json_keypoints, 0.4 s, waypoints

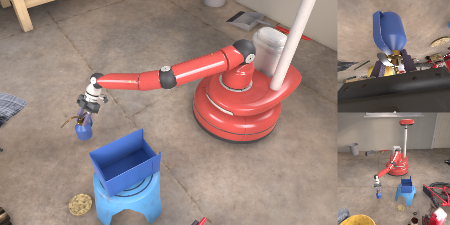R 761 -362 147, 61 10 -79, -17 99 0, 39. Camera 1078 641 1252, -46 -51 -73, -77 64 3
{"arm": {"points": [688.0, -374.1, 241.4, 765.5, -391.3, 146.8, 755.7, -333.1, 146.5]}}

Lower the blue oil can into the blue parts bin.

{"arm": {"points": [681.8, -276.1, 359.7, 757.4, -295.3, 265.2, 753.5, -246.2, 264.9]}}
